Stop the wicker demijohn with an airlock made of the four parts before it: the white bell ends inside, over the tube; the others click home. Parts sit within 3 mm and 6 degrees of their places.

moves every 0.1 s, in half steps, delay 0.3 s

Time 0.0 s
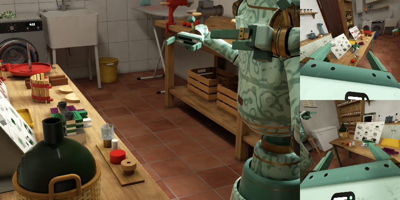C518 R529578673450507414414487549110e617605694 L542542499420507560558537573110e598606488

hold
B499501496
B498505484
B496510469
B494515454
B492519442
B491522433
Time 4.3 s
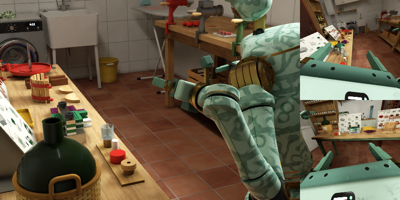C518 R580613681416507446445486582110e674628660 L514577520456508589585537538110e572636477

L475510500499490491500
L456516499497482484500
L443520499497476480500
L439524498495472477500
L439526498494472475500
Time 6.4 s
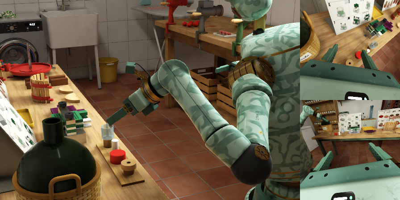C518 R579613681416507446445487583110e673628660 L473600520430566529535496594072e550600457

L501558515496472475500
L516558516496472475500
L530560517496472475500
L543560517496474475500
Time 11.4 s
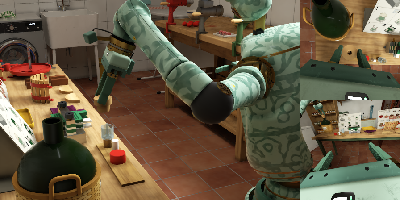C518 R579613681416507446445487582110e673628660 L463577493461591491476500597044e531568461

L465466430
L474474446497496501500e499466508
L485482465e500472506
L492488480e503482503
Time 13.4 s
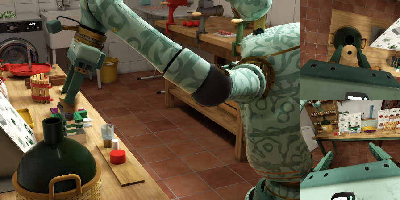C518 R580613681416507446445487582110e673628660 L450568469461591487469500595044e530559464

L465506484
L476508489
L489514494
L497518497
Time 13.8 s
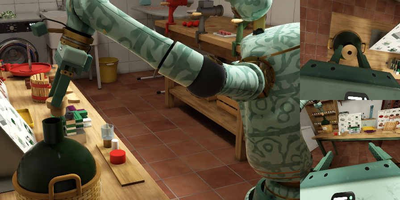C518 R579613681416507446445487582110e673628660 L443569465461591487469500595044e527555467

L501522498
L502522501
L502520501
L500518500
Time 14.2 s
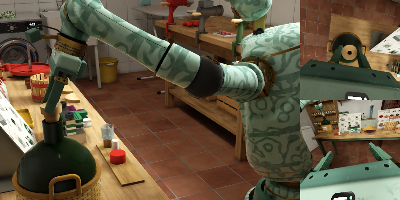C518 R579613681416507446445487582110e673628660 L441572465461591487469500595044e526556467

L501514498501500498500
L501510498
hold
hold
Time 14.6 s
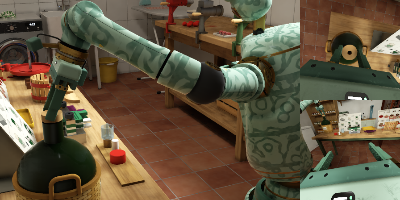C518 R580613681416507446445487582110e674628660 L441577465461591487469500595044e527559466

hold
L500508500501500498512
hold
hold
hold
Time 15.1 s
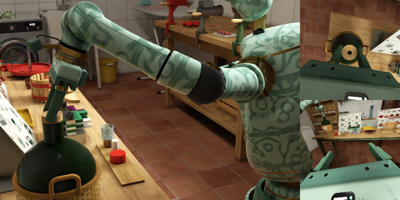C518 R580613681416507446445487582110e674628660 L441577465461591487469500595045e527559466

L502486501
L502468501499500502500
L502462501
L503474499
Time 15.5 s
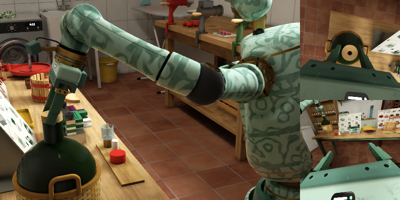C518 R579613681416507446445487582110e673628660 L441578465462592488469500595056e527560466

L501488498
hold
hold
L502500501500500500462
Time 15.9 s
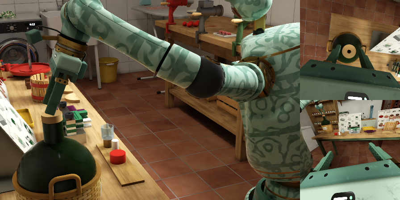C518 R580613681416507446445487582110e674628660 L441572465461591487469500595056e527556467

hold
hold
L500498500
L500500500
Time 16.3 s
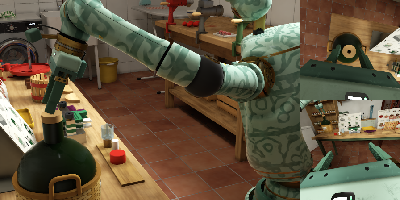C518 R579613681416507446445487582110e673628660 L441572465461591487469500595027e527556467

L500506500
L500514500
L500518500
L499520497501500498500
L497522497501500496500
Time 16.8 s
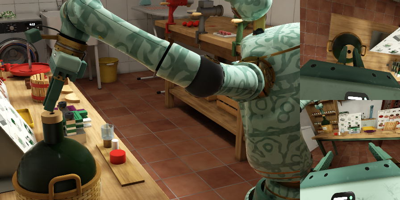C518 R579613681416507446445487582110e674628660 L441572465461591487469500595018e527557467

L497528497
L495528496501500496500
hold
hold
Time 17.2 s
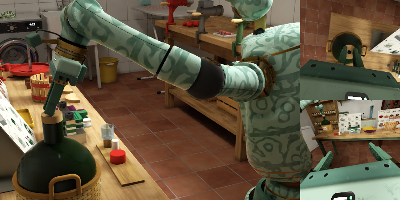C518 R580613681416507446445487582110e674628660 L441574465461591487469500595018e526557467

hold
L497516497
L501504498501500498500
L518484504
L537464515499502502540e515504488
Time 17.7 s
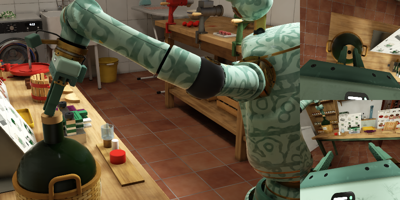C518 R580613681416507446445487583110e674628660 L441574465461591487469501595018e526557467

L554462540499504502540e516516484
L557480567500508500533
L539508588500514500500
L522526601501518498500
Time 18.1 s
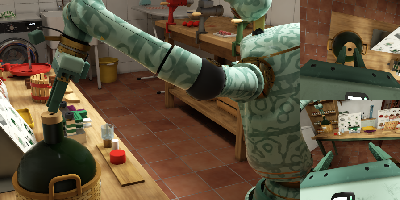C518 R579613681416507446445487582110e673628660 L446570467461591487470501595054e529558465

L512534606503520499500
L509534607503522499500
L509534607502522501500
L508534609502522501500
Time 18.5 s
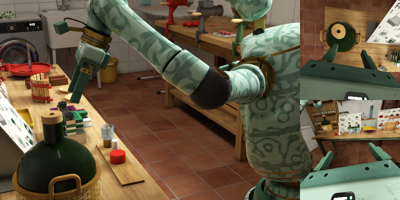C518 R579613681416507446445487582110e673628660 L453572485460591491480501598072e530562463

L508536609502522501500
L509540607502522501500
L510542605502520501500e473488522
L510546605502520501500
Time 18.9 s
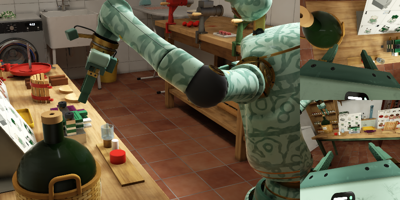C518 R579613681416507446445487582110e674628660 L455579507458591497495501600072e527559466

L508550603503520499500
L509552601502518501497
L510554599502516501500
L508556598502514501500e457492544
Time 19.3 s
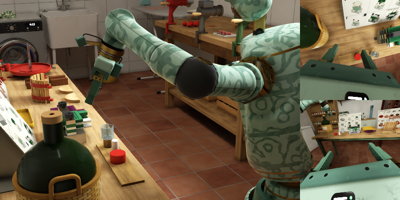C518 R579613681416507446445487582110e673628660 L457589529458591503509501600072e521556471

L509560596502514501500
L507564594502512501500
L509562590502512501500
L509560584502510501500
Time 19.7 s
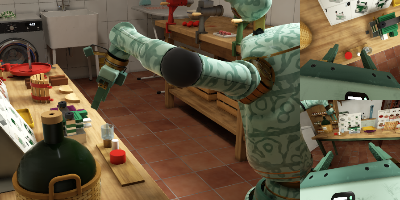C518 R579613681416507446445487583110e674628660 L459600549459591507519501598069e512553481

L508550568502508501500
L505538553502508501500
L503524533
L502514518
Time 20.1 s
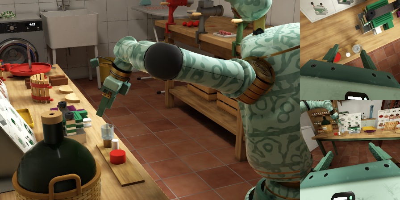C518 R579613681416507446445487583110e674628660 L460612564459591510525501597069e505552491

hold
L501500503
hold
hold
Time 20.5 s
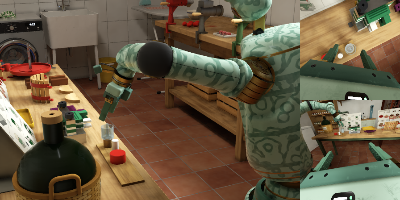C518 R579613681416507446445487582110e674628660 L461618572459591512529501596069e501553497

L500508500e498510495
L497518501e494516498
L494536504
L493550508502502501500
L493556508
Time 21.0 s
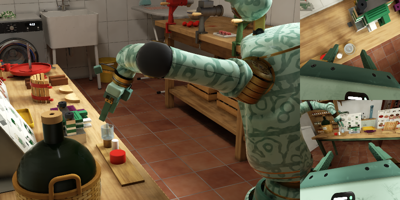C518 R580613681416507446445487582110e674628660 L461618573459591512529500596069e501554497

L494554504
L495542502
L497526503
L499510502
